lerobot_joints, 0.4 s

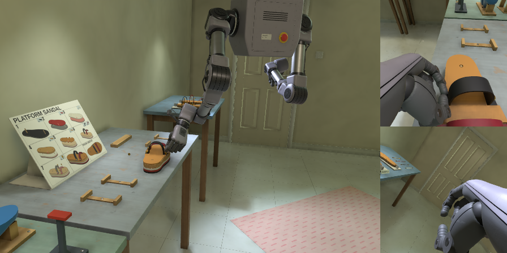R joints -22 -8 139 -26 -58 18, 379 -319 314, 38 -16 -91, 83 -37 41, 5, tips 16 32 108, 22 61 109, 5 44 74, -11 40 66, -27 38 59. L joints -51 14 104 -16 -87 -160, -19 474 58, 17 52 -84, 98 -12 13, 0, tips 16 -38 108, 21 -52 109, 5 -44 72, -11 -41 64, -27 -37 58. Torso joints 625. Base. Camera -1275 765 526, 92 -30 -26, -30 -95 3
{"right_j1.pos": -22.1, "right_j2.pos": -8.0, "right_j3.pos": 139.2, "right_j4.pos": -25.6, "right_j5.pos": -57.9, "right_j6.pos": 18.3, "right_grip.pos": 6, "right_thumb_x.pos": 15.6, "right_thumb_y.pos": 31.9, "right_thumb_z.pos": 108.0, "right_index_x.pos": 22.1, "right_index_y.pos": 60.8, "right_index_z.pos": 109.3, "right_middle_x.pos": 5.0, "right_middle_y.pos": 43.5, "right_middle_z.pos": 74.3, "right_ring_x.pos": -11.3, "right_ring_y.pos": 40.1, "right_ring_z.pos": 66.1, "right_little_x.pos": -27.1, "right_little_y.pos": 37.6, "right_little_z.pos": 59.0, "left_j1.pos": -51.1, "left_j2.pos": 13.9, "left_j3.pos": 104.4, "left_j4.pos": -16.0, "left_j5.pos": -86.7, "left_j6.pos": -160.0, "left_grip.pos": 0, "left_thumb_x.pos": 15.6, "left_thumb_y.pos": -38.4, "left_thumb_z.pos": 107.9, "left_index_x.pos": 21.3, "left_index_y.pos": -51.5, "left_index_z.pos": 108.7, "left_middle_x.pos": 5.0, "left_middle_y.pos": -43.6, "left_middle_z.pos": 71.9, "left_ring_x.pos": -11.4, "left_ring_y.pos": -40.6, "left_ring_z.pos": 64.0, "left_little_x.pos": -27.0, "left_little_y.pos": -37.4, "left_little_z.pos": 58.0, "t1.pos": 625.4, "forward.pos": 0.0, "left.pos": 0.0, "turn_left.pos": 0.0}

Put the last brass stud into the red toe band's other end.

{"right_j1.pos": -22.2, "right_j2.pos": -8.1, "right_j3.pos": 139.1, "right_j4.pos": -25.6, "right_j5.pos": -57.8, "right_j6.pos": 18.3, "right_grip.pos": 6, "right_thumb_x.pos": 15.5, "right_thumb_y.pos": 32.4, "right_thumb_z.pos": 108.1, "right_index_x.pos": 22.0, "right_index_y.pos": 60.4, "right_index_z.pos": 109.0, "right_middle_x.pos": 5.0, "right_middle_y.pos": 43.5, "right_middle_z.pos": 73.7, "right_ring_x.pos": -11.3, "right_ring_y.pos": 40.1, "right_ring_z.pos": 65.4, "right_little_x.pos": -27.1, "right_little_y.pos": 37.6, "right_little_z.pos": 58.3, "left_j1.pos": -54.6, "left_j2.pos": 15.2, "left_j3.pos": 112.3, "left_j4.pos": -15.4, "left_j5.pos": -91.7, "left_j6.pos": -149.9, "left_grip.pos": 7, "left_thumb_x.pos": 15.6, "left_thumb_y.pos": -29.8, "left_thumb_z.pos": 108.6, "left_index_x.pos": 22.7, "left_index_y.pos": -62.7, "left_index_z.pos": 109.5, "left_middle_x.pos": 5.0, "left_middle_y.pos": -43.6, "left_middle_z.pos": 74.0, "left_ring_x.pos": -11.3, "left_ring_y.pos": -40.4, "left_ring_z.pos": 65.2, "left_little_x.pos": -27.0, "left_little_y.pos": -37.4, "left_little_z.pos": 59.0, "t1.pos": 625.8, "forward.pos": 0.0, "left.pos": 0.1, "turn_left.pos": 0.0}
